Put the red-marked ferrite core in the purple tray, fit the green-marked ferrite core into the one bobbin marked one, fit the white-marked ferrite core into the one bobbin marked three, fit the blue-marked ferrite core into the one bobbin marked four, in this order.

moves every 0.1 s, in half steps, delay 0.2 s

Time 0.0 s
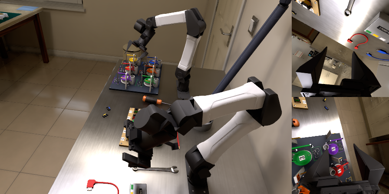C535 R483630525443569454418448523075 L494646368435574515507526404075

hold
L499502507498500501500
L498502519496500502492
L503506546493500504500
L506510580488504504492
L506508611483504506500
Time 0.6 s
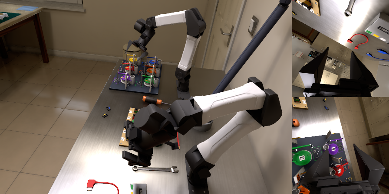C535 R483630525443569454418448523075 L494647370435574516506526404067

L501502636481502507492
L492498645480498510500
L488498645479492511490
L484496642477488512500
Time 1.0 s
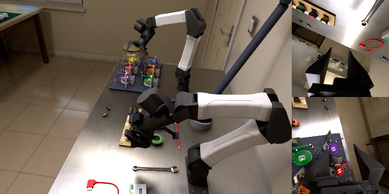C535 R483630525443569454418448523075 L496647388436574520492519402051

L483490640475486517500
L481494632480486519500
L480508617489488519500
L485526581495486516500
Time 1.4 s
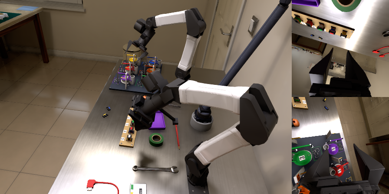C535 R483630525443569454418448523075 L498650410438578514485506401041

L488536542497486513500
L490532516498488510500
L490526503
L496524497
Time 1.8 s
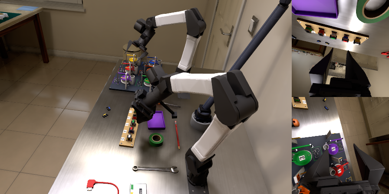C535 R483630525443569454418448523075 L498654421436576508487499401041

hold
L501516497498496501500
hold
hold
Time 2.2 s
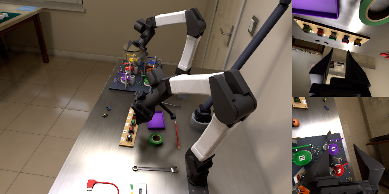C535 R483630525443569454418448523075 L497656421434575507489500401041

L499512498
L490518489494498501500
L482526482489500501500
L471542479488500499500
L465558475485502496500
L465566475
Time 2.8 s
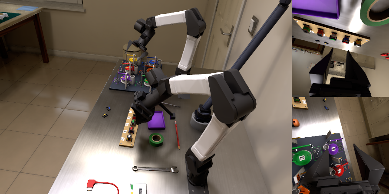C535 R483630525443569454418448523075 L496657421434575506490499401041

L470566481
L479556490495506498500
L486544498
L489532501
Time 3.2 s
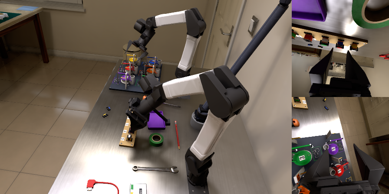C535 R483630525443569454418448523075 L492664417435576500491493401041

hold
hold
hold
hold
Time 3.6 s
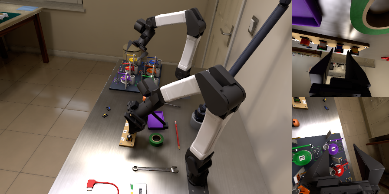C535 R483630525443569454418448523075 L491667418435576501490493401041

L502516495498502496480
hold
hold
L504518489496500496495
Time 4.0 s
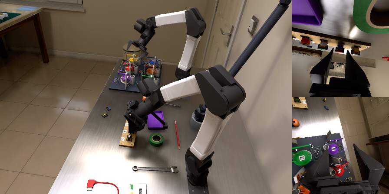C535 R483630525443569454418448523075 L490667418434575502489494401028

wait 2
L497490490497496499500
L492464493499494503500
L498440505501504502500
L508422521503516501500
L523430533503530501500
L539454543504544498500
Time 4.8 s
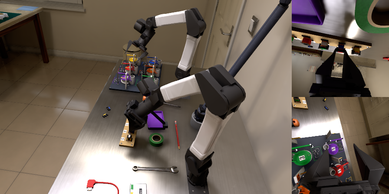C535 R483630525443569454418448523075 L490666419435576503489494401024

L554484545499556494500
L562504543496562491500
L561510541496564491500
L561510541496564493500
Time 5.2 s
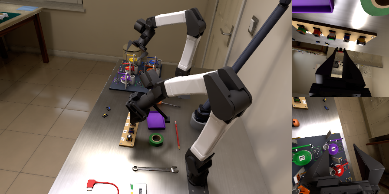C535 R483630525443569454418448523075 L492659423434574512477496403024

L558506545499564494500
L555500548503566496500
L555498551506566499500
L556498550507566501500
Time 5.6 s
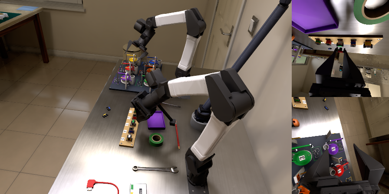C535 R483630525443569454418448523075 L500660428443578525453495412024

L557500552507566501500
L555500553506566504500
L555506551505566502500
L555514548505566502500
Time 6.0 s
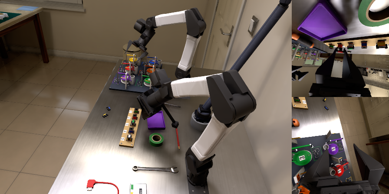C535 R483630525443569454418448523075 L506661433453579540432496427024

L557528543503560501500
L555542538503552501500
L546548529500536500500
L531550518500520500500
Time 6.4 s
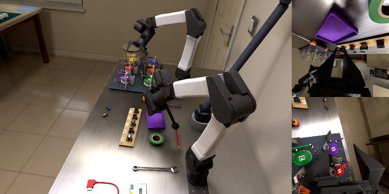C535 R483630525443569454418448523075 L512661440464578552415497447024

L519536511
L509522509
hold
L505510506501502502500
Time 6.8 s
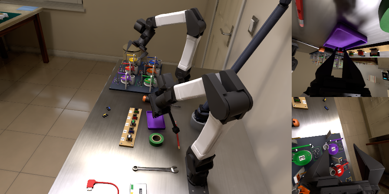C535 R483630525443569454418448523075 L518667442471578555409497458024

L506512504
hold
hold
hold
